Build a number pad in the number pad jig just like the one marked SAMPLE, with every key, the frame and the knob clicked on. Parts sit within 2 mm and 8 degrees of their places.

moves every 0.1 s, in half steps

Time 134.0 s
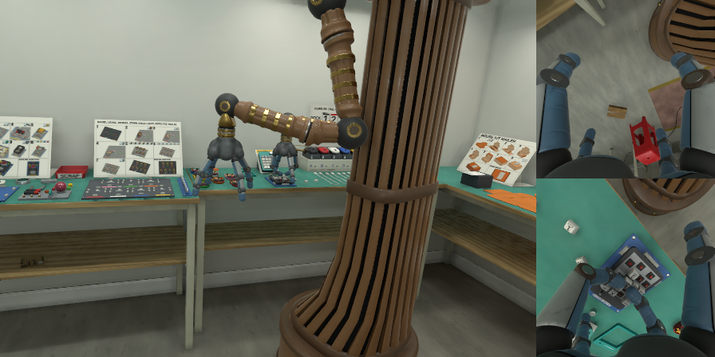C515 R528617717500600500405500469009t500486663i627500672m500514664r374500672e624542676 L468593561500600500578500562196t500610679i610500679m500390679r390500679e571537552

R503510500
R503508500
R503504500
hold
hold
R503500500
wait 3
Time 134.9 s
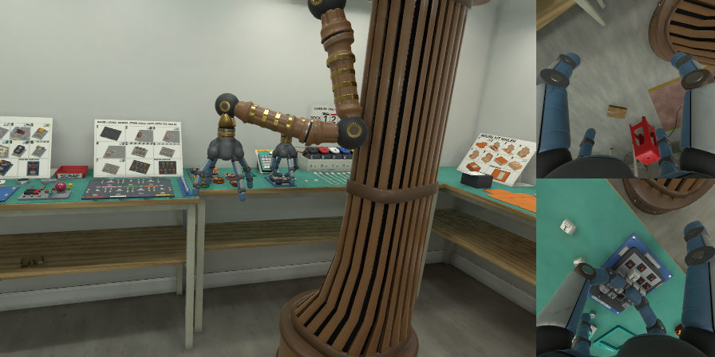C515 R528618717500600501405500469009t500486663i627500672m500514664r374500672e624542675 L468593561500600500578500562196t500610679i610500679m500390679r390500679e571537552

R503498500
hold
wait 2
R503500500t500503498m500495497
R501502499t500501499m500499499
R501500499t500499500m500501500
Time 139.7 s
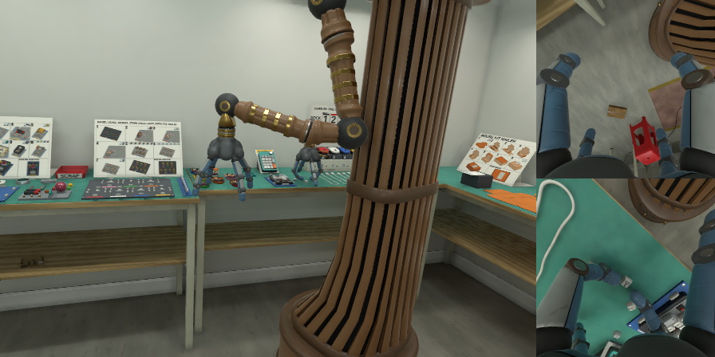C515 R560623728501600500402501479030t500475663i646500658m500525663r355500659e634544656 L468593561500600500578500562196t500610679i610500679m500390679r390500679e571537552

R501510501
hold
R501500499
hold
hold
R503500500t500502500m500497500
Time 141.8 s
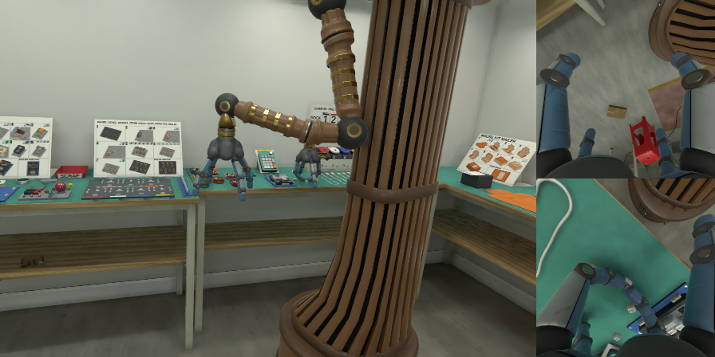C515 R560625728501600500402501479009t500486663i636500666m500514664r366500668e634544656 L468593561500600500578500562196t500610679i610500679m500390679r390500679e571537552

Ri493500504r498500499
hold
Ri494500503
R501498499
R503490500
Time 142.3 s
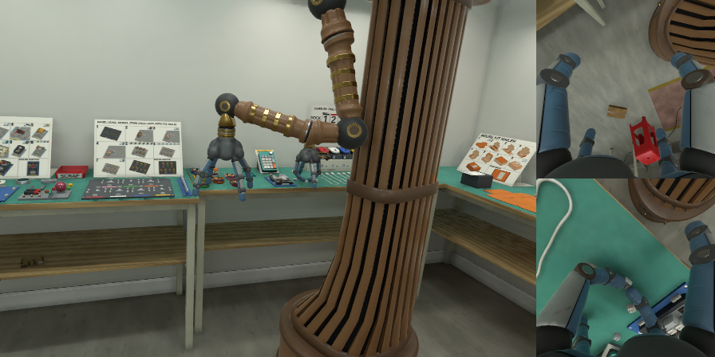C515 R560624728501600500402501479009t500486663i628500670m500514664r365500667e634544656 L468593561500600500578500562196t500610679i610500679m500390679r390500679e571537552

R499478499501498501500
R486462491
R468452481500498500500i499500501m501495496r501500501
R440456470500494500500
R417466461500492500500
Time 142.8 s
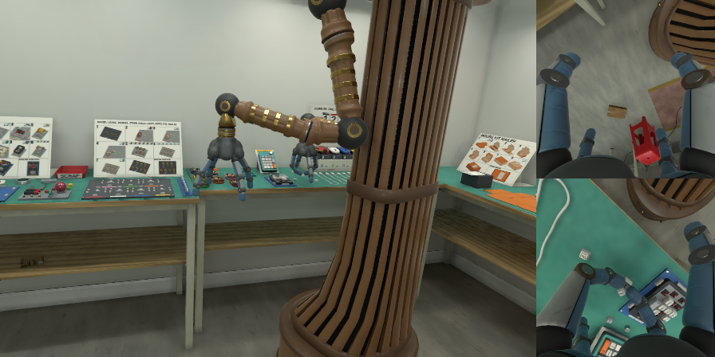C515 R552615724500600501403500476009t500486663i627500671m500514664r365500667e633544658 L468593561500600500578500562196t500610679i610500679m500390679r390500679e571537552

R407482454499490501500
R406494452499490501500
R411502455499492501500
R423506461499492501500
R442510470
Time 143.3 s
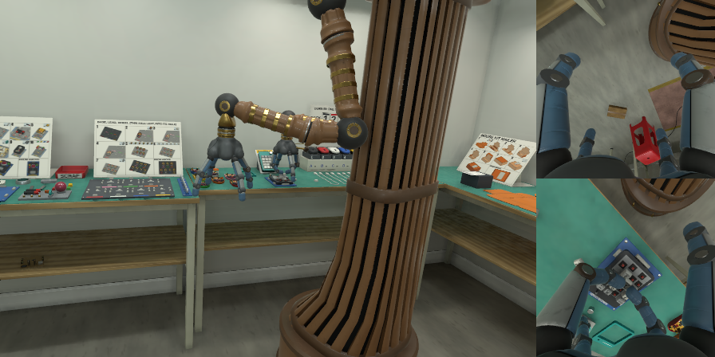C515 R527613712501600501405501469009t500486663i626500672m500514663r366500668e623542674 L468593561500600500578500562196t500610679i610500679m500390679r390500679e571537552

R461512480
R482506490
hold
hold
R501500501
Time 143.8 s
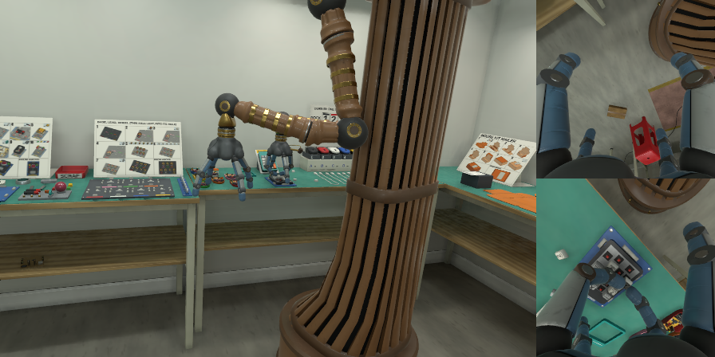C515 R521615709500600501405501468009t500486663i626500672m500514663r366500668e620541677 L468593561500600500578500562196t500610679i610500679m500390679r390500679e571537552

hold
hold
R503498500
hold
hold
R503506500499502501500
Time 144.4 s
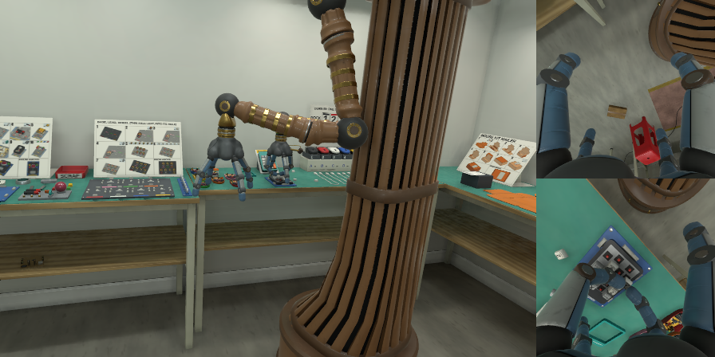C515 R521615709500600500405500468009t500486663i626500672m500514663r366500668e620541677 L468593561500600500578500562196t500610679i610500679m500390679r390500679e571537552

R500512500
R500512500
R501508499
R503506500
R503504500
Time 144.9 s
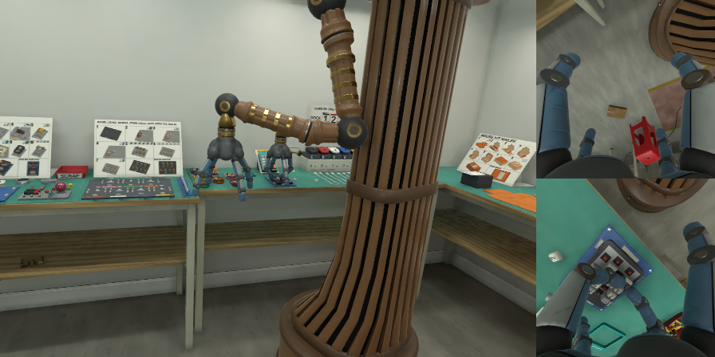C515 R521618710500600500405500469009t500486663i626500672m500514663r366500668e620541677 L468593561500600500578500562196t500610679i610500679m500390679r390500679e571537552

hold
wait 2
Rt500502499m500497499
Rt500501500m500499500
R503496500t500499500m500501500
R503494500t500498500m500502500
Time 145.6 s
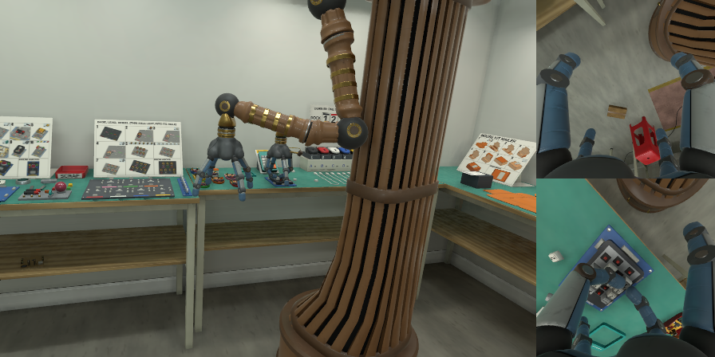C515 R521618709500600500405499469009t500486664i626500672m500514664r366500668e620541677 L468593561500600500578500562196t500610679i610500679m500390679r390500679e571537552

R510490502501500496500t500496500m500503500
R518486504503500492500t500492500i510500494m500508500r494500496
R527488507504500487500t500491499i513500491m500509499r493500495
R532492510504500487500i514500490r490500492e500498511
R521498507503500492500i511500491r492500493
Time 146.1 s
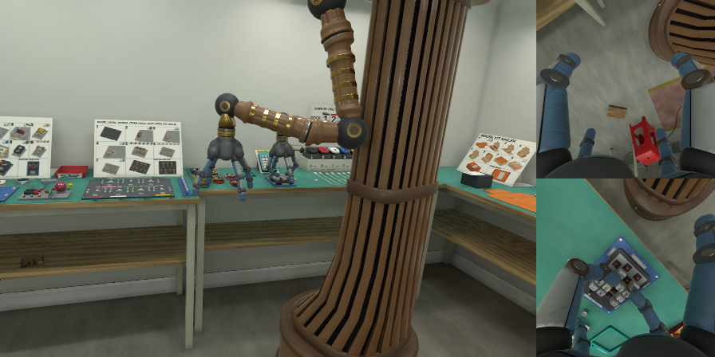C515 R527615711508600503405509469029t500475663i639500663m500524663r359500662e620541678 L468593561500600500578500562196t500610679i610500679m500390679r390500679e571537552

R508504503i508500494
R503508500i505500496r496500496
R503510500r496500496
R501510499r495500496
R501510499i501500499r497500497
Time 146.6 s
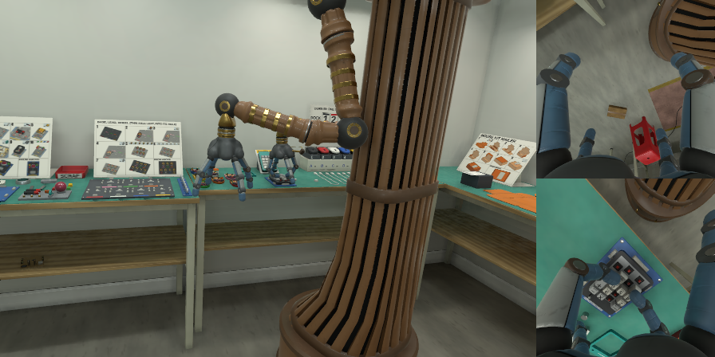C515 R527618712509600503405509469029t500475662i645500658m500523661r356500659e620541679 L468593561500600500578500562196t500610679i610500679m500390679r390500679e571537552

R504510499r496500496
R506510500r499500499
Rm501503504r499500499
hold
Rm500504505
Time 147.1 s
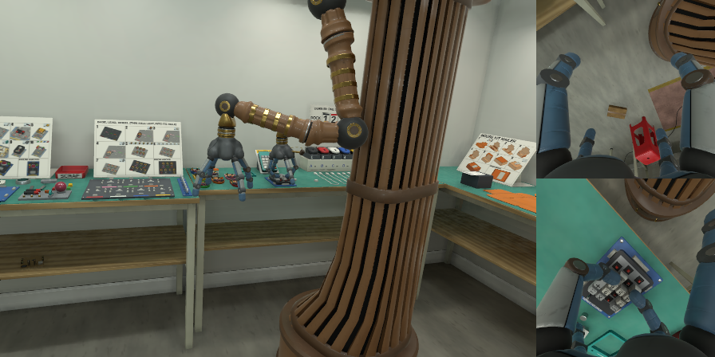C515 R527618712508600503405509469028t500475662i646500658m500522660r354500657e620541679 L468593561500600500578500562196t500610679i610500679m500390679r390500679e571537552

Rm500505505
R506504497m500505506
R504492499m500506506
R507478502500498497500m500506506
R517472517500488500500
R531472534499474501500m500499499
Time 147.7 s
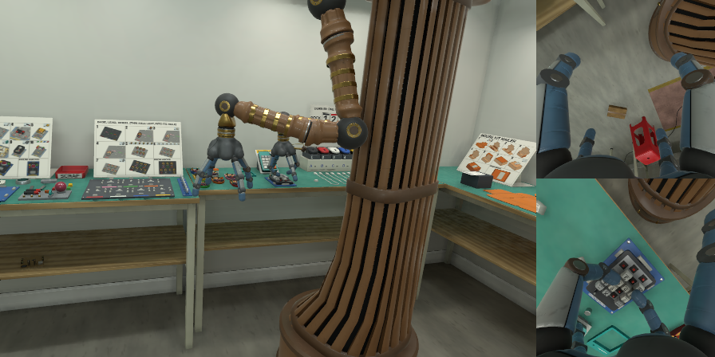C515 R528615713509600503407509465034t500475662i646500658m500528666r354500657e621541678 L468593561500600500578500562196t500610679i610500679m500390679r390500679e571537552

R538482542497454503500m500497497
R540490544496438504500
R539498546496430504500m500498498
R538502544496428504500
R536508543496430504500
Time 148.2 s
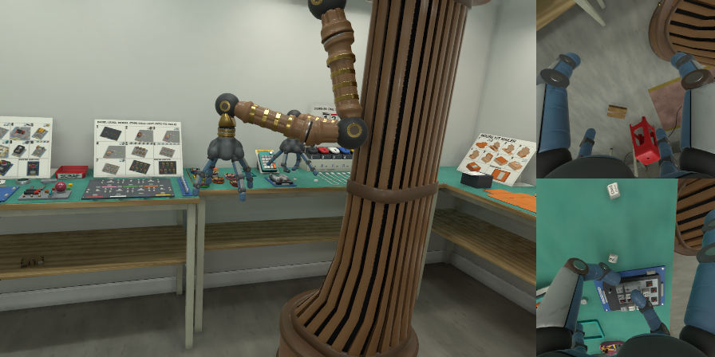C515 R539613727502600502447503415031t500475662i646500658m500525663r354500657e627543673 L468593561500600500578500562196t500610679i610500679m500390679r390500679e571537552

R536518540497436503500
R532528536499454501500
R524534527500476500500
R514528514500492500500
R507512504
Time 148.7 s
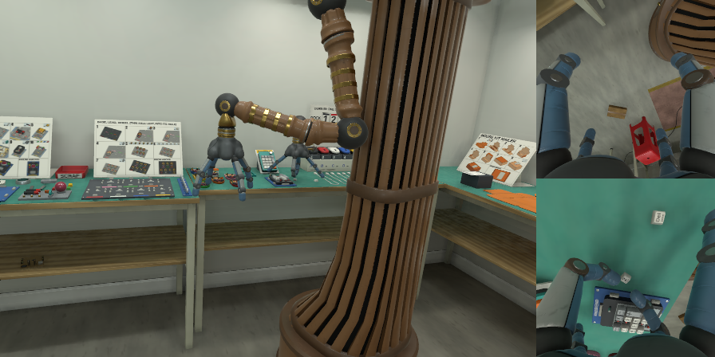C515 R545620734501600500475500403031t500475662i646500658m500525663r354500657e629543673 L468593561500600500578500562196t500610679i610500679m500390679r390500679e571537552

hold
hold
hold
hold
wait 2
R501512501500498500500
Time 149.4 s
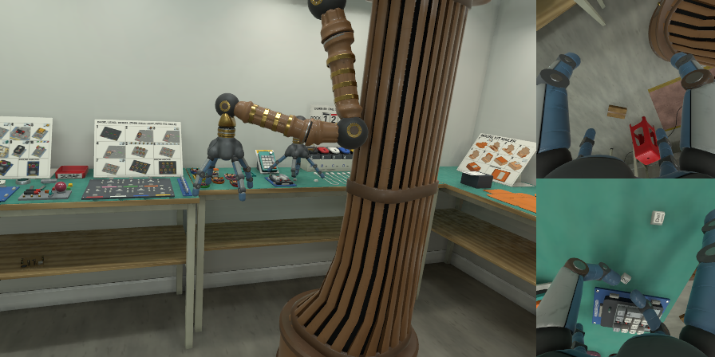C515 R545620734501600500474500403031t500475662i646500658m500525663r354500657e629543673 L468593561500600500578500562196t500610679i610500679m500390679r390500679e571537552

R501524501499498501500
R501520501
R503510500
R503504500
hold
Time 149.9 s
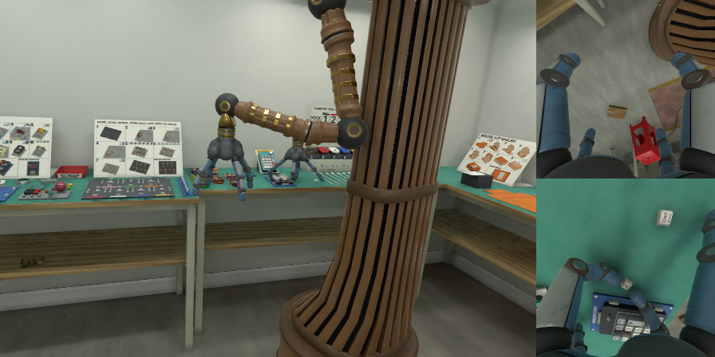C515 R545625734500600500475500403031t500475662i646500658m500525663r354500657e629543674 L468593561500600500578500562196t500610679i610500679m500390679r390500679e571537552

hold
Rt500502501m500497500
Rt500504501m500495500
Rt500505500m500495500
Rt500505500m500494500
Rt500505500m500494500
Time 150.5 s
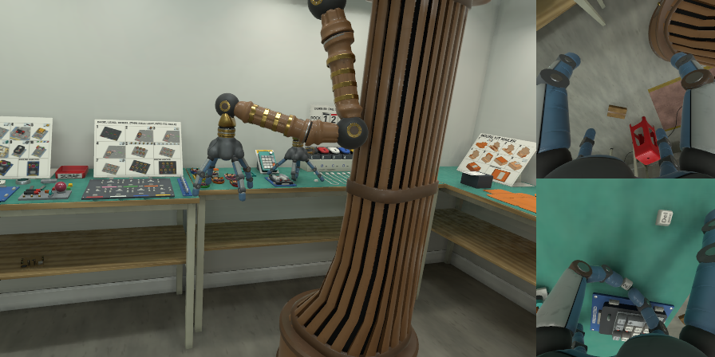C515 R545625734500600500475500403019t500480663i646500658m500519663r354500657e629543674 L468593561500600500578500562196t500610679i610500679m500390679r390500679e571537552

Rt500505500m500494500
Rt500505500m500494500
Rt500505499m500494499
Rt500505500m500494499
R501500499t500501499m500497498
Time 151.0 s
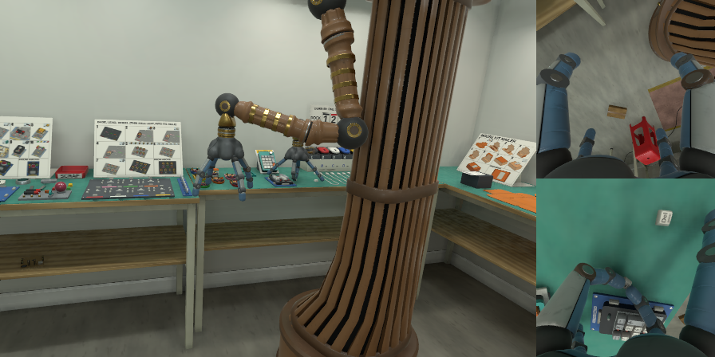C515 R545624734500600500475500403009t500485664i646500658m500514665r354500657e629543674 L468593561500600500578500562196t500610679i610500679m500390679r390500679e571537552

Rt500503497i494500505m500495495r506500505
Ri492500506m500494495r508500506
Ri492500506m500495496r508500506
Ri492500506r508500506
hold
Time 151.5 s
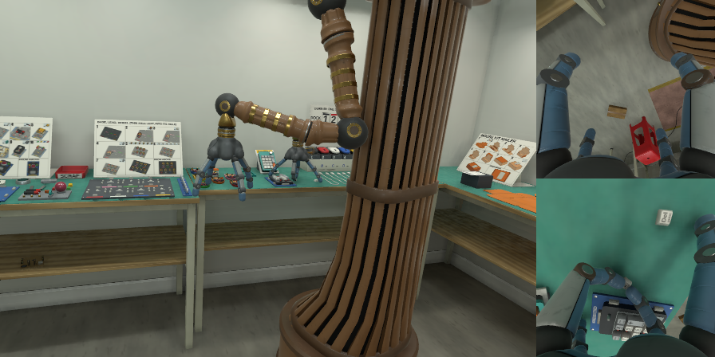C515 R545625734500600500475500403009t500485663i637500664m500514664r363500664e629543674 L468593561500600500578500562196t500610679i610500679m500390679r390500679e571537552

Ri494500504r506500504
Ri494500504r506500504
Ri494500504r506500504
hold
R503498500i496500503r504500503
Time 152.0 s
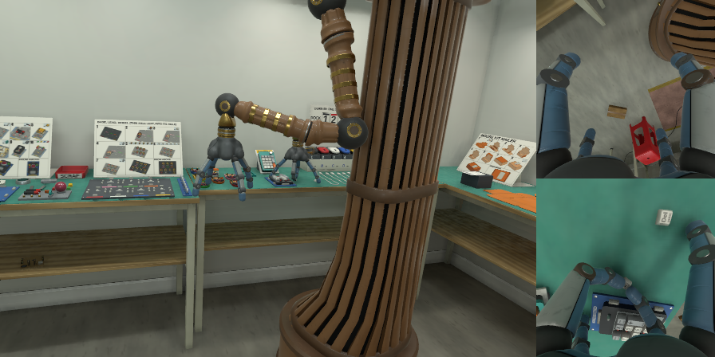C515 R545624734500600500475500403009t500485663i628500670m500514664r371500670e629543674 L468593561500600500578500562196t500610679i610500679m500390679r390500679e571537552

R503490500
R500478497501498501500
R489460486501490501500
R478448471500478500500
R462454450500456500500
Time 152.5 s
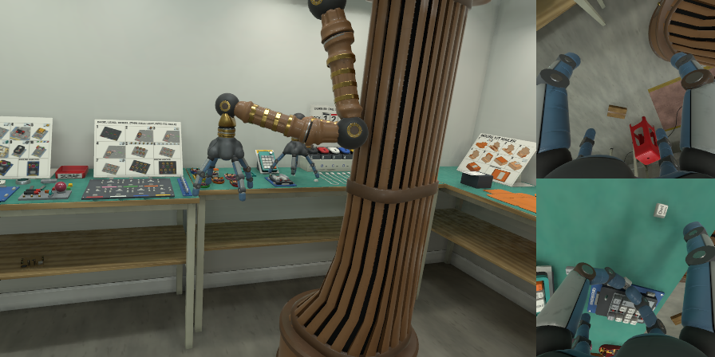C515 R542617731500600500483500401009t500485663i626500672m500514664r374500672e629543672 L468593561500600500578500562196t500610679i610500679m500390679r390500679e571537552

R447470434500440500500
R442488429500438500500
R444500431500448500500
R457510444500470500500
R472512463499488501500
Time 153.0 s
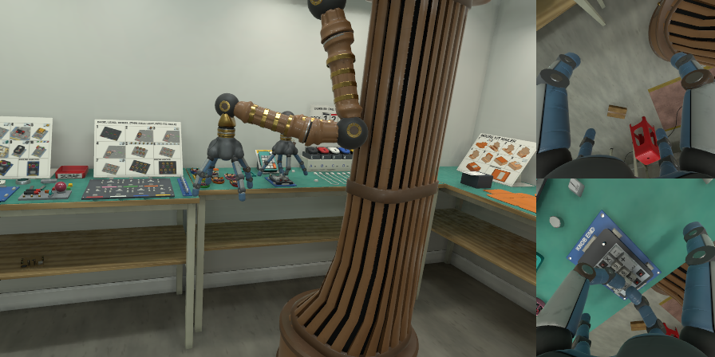C515 R527614712500600501532501405009t500485663i626500672m500514664r374500672e625542676 L468593561500600500578500562196t500610679i610500679m500390679r390500679e571537552

R489508480
hold
R503498500
hold
hold
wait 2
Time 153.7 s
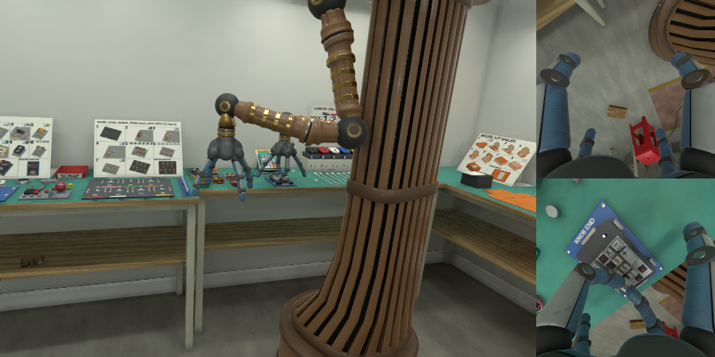C515 R526615711500600500532500405009t500485663i626500672m500514664r374500672e624542676 L468593561500600500578500562196t500610679i610500679m500390679r390500679e571537552

R500506500
R500512500
R501512499
R503510500
R503508500
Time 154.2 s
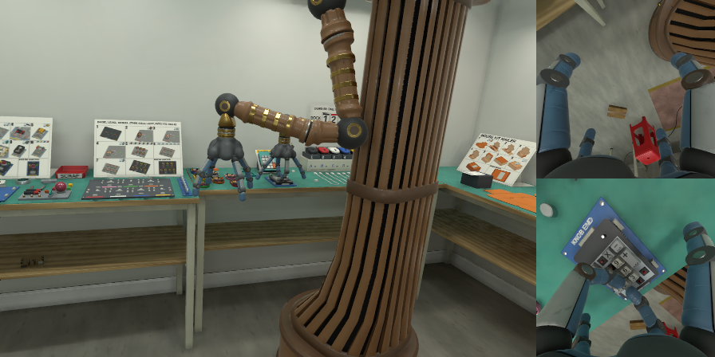C515 R525618711500600500532500405009t500485663i626500672m500514664r374500672e624542676 L468593561500600500578500562196t500610679i610500679m500390679r390500679e571537552

R503504500
hold
hold
Rt500501499m501497498
R501500499499500499500t500500501m500499500
R501498499t500499500m500501500
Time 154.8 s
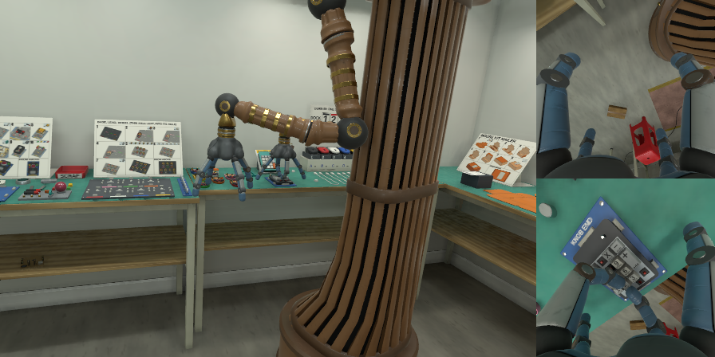C515 R525618711500600500532500405009t500485663i626500672m500514664r374500672e623542677 L468593561500600500578500562196t500610679i610500679m500390679r390500679e571537552

R501496501500500500500t500498500m500502500
R500490506504500501500t500497500m500503500
R497486514508500503500t500494500i507500495m500507500r493500495
R495490524511500503500t500491500i513500491m500511499r487500491
R493494530513500504500t500493500i515500489m500509498r485500489
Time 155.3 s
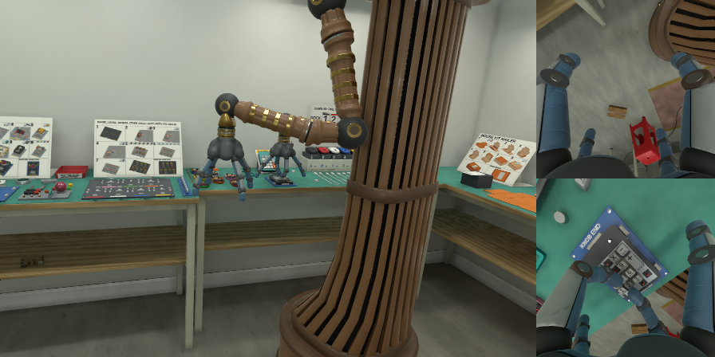C515 R524616713499600504532504405019t500481663i629500670m500519664r371500670e623542677 L468593561500600500578500562196t500610679i610500679m500390679r390500679e571537552

R495500521i512500491m500505499r488500491
R500504506i508500494m500501500r492500494
R503508500i505500496m500499500r495500496
R504510499501500501500
R503510500
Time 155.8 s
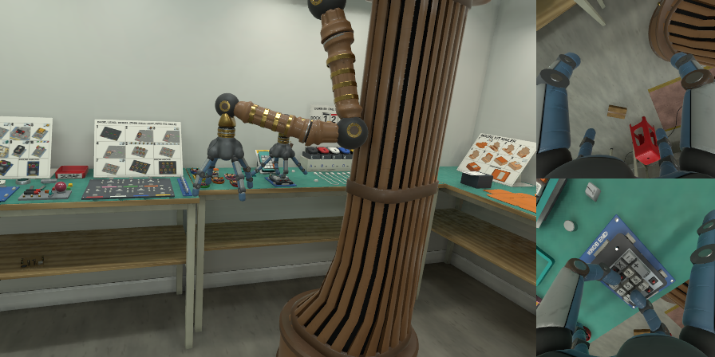C515 R523618717498600508532509406030t500475663i644500659m500525662r356500659e623542677 L468593561500600500578500562196t500610679i610500679m500390679r390500679e571537552

R503510500i503500497r497500497
R501512501m500501502
R501512501m500502504
Rm500503505
Rm499504506
hold
Rm499505507
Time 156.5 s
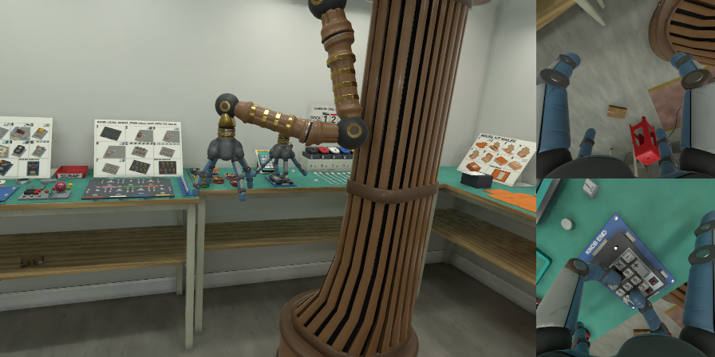C515 R523619717497600508532508406027t500475663i643500660m500522660r356500660e623541677 L468593560500600500578500562196t500610679i610500679m500390679r390500679e571537552

R503508503m499506507
R503494503m499506508
R507480504501502501500m499507508
R528474509501508501500
R554472518500516500500m500501500
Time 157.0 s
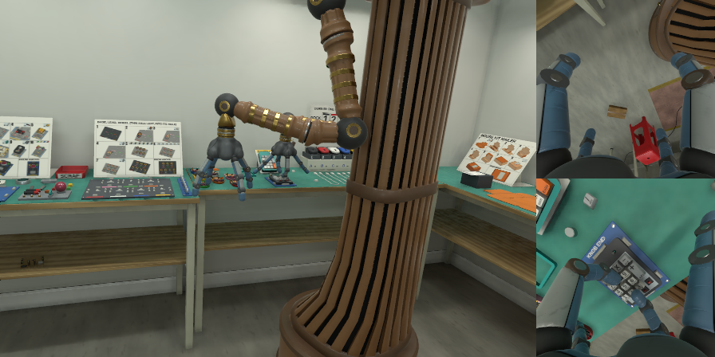C515 R527614719497600508528509404034t500475663i643500660m500529668r356500660e625542675 L468593561500600500578500562196t500610679i610500679m500390679r390500679e571537552

R568478524499536499500m500497496
R575486528497558500500m500496495
R579494529497576500500
R579498532496586499500
R579498532494588500500
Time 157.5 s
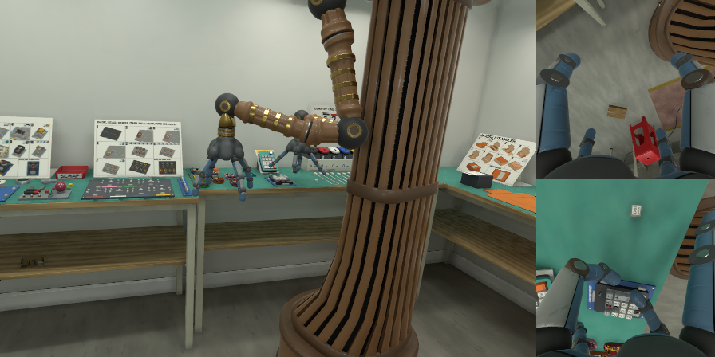C515 R548612726501600505464505407030t500475663i644500660m500525663r356500660e631544663 L468593561500600500578500562196t500610679i610500679m500390679r390500679e571537552

R577500531496588501500
R579504529496586501500
R579508529496580501500e503500463
R575520528497562503500
R570528526499546501500
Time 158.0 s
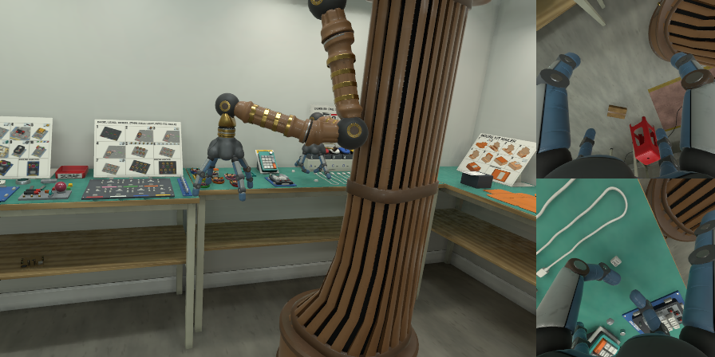C515 R569615734499600501411500453030t500475663i644500660m500525663r356500660e633544652 L468593561500600500578500562196t500610679i610500679m500390679r390500679e571537552

R552532519500522500500
R534532512501506499500
R518520507
hold
hold
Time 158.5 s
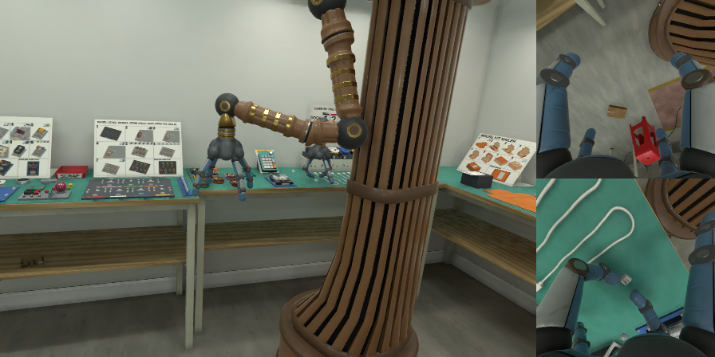C515 R575621736500600501409500459030t500475663i644500660m500525663r356500660e633544650 L468593561500600500578500562196t500610679i610500679m500390679r390500679e571537552

hold
hold
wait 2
R500512503499498501500
R500522503497496500500
R501518501
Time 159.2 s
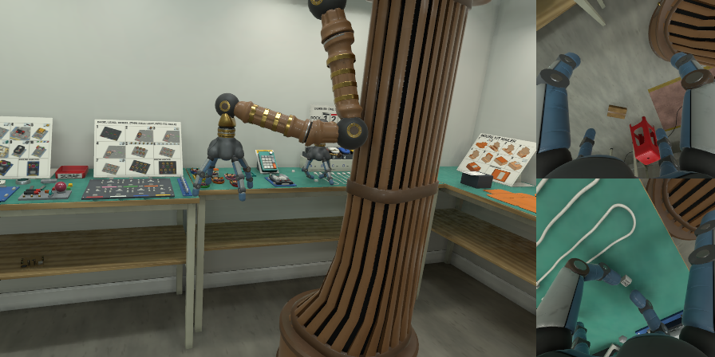C515 R574623737500600500410500457030t500475663i644500660m500525663r356500660e633544652 L468593561500600500578500562196t500610679i610500679m500390679r390500679e571537552

R501510501
R501504499
hold
hold
hold
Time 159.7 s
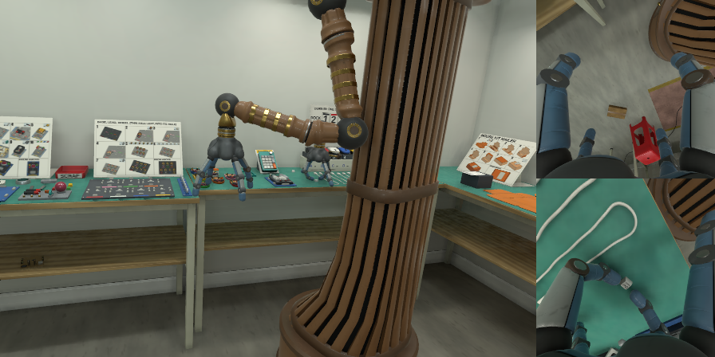C515 R574625737500600500410500457030t500475663i644500660m500525663r356500660e633544652 L468593561500600500578500562196t500610679i610500679m500390679r390500679e571537552

Rt500505500i502500498m500495500r498500498
hold
Rt500505500m500495500
Rt500505500i503500497m500495500
Rt500505500m500495500
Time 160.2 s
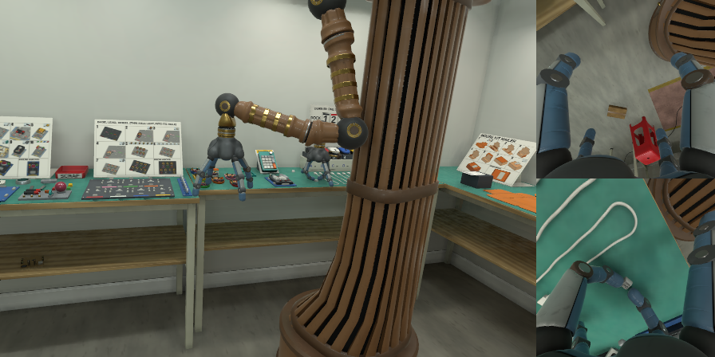C515 R574625737500600500410500457017t500482663i642500661m500519663r357500661e633544652 L468593561500600500578500562196t500610679i610500679m500390679r390500679e571537552

Rt500505500m500495500
Rt500505500m500494500
Rt500505500m500494500
Rt500505500m500494500
Rt500502498i503500497m500496497
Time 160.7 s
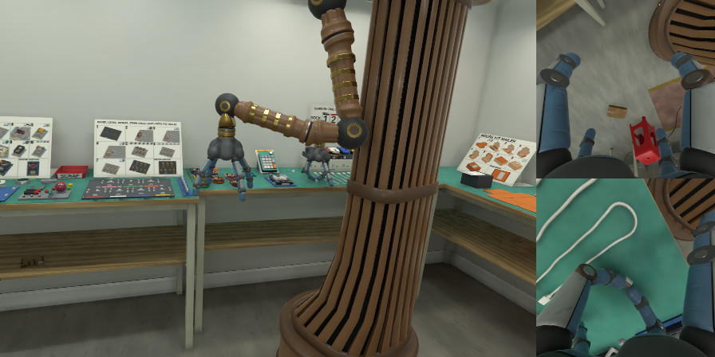C515 R574624737500600500410500457009t500487665i642500661m500515665r357500661e633544652 L468593561500600500578500562196t500610679i610500679m500390679r390500679e571537552

Rt500503496i499500500m500495494r501500501
Ri497500502r504500503
Ri497500503r505500504
Ri499500501m500495497r505500504
Rt500503498r506500504
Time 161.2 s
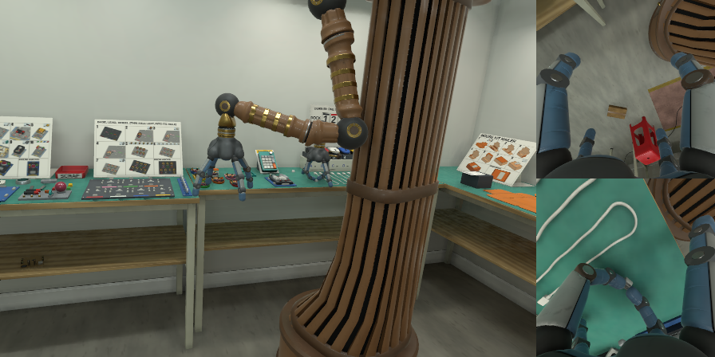C515 R574625737500600500410500457009t500486663i636500666m500515663r363500665e633544652 L468593561500600500578500562196t500610679i610500679m500390679r390500679e571537552

hold
hold
R503490500i499500501r505500503
R500478497501500501500r506500503
R487464490
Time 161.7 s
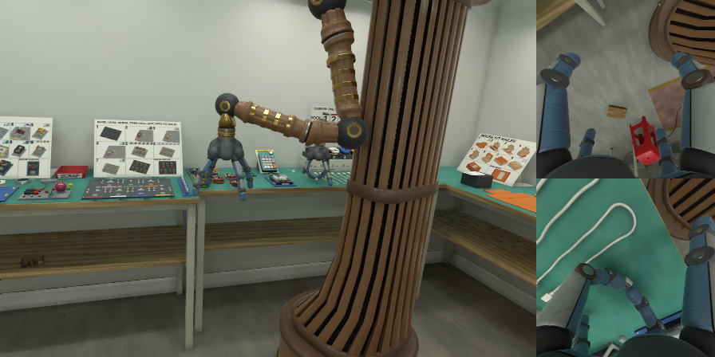C515 R574621736500600500410500457009t500486663i635500667m500515664r372500670e634544651 L468593561500600500578500562196t500610679i610500679m500390679r390500679e571537552

R471454478
R448456464500504500500
R433464451500508500500
R423478444499508499500
R417492441500510500500
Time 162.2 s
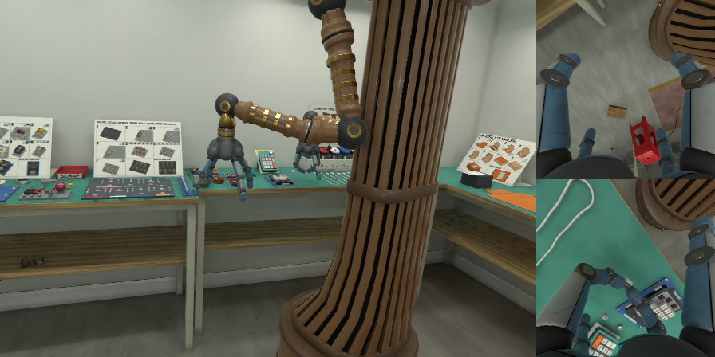C515 R556612724501600501407501462009t500486663i635500667m500515664r373500671e633544653 L468593561500600500578500562196t500610679i610500679m500390679r390500679e571537552

R416498442499510501500
R417500441499508501500
R426504447499506501500
R436508454
R452512465
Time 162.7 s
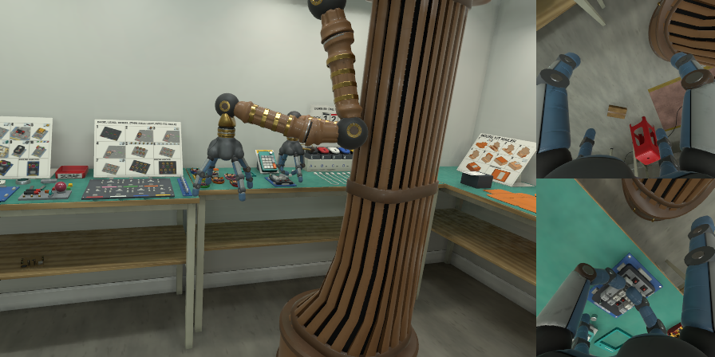C515 R535614710501600501405502468009t500486663i635500667m500515664r373500671e629544666 L468593561500600500578500562196t500610679i610500679m500390679r390500679e571537552

R468512476499500504500
R485506490
R497500497
hold
hold
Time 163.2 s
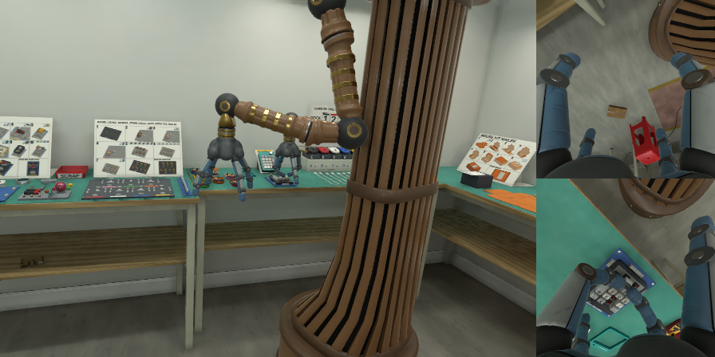C515 R531615708500600500405500468009t500486663i635500667m500515664r373500671e628543668 L468593561500600500578500562196t500610679i610500679m500390679r390500679e571537552

R503500500
hold
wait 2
R503504500
R501510501499502499500
R501512501
